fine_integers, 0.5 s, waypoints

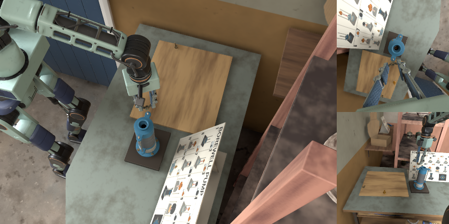R 582 -62 1089, 1 1 -100, -87 -50 -1, 29. Base. Camera 799 -537 2054, -13 43 -89, 97 25 -2
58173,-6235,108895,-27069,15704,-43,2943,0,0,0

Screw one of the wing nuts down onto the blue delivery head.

58290,-6471,108863,-27207,15533,-107,2140,-3,4,1
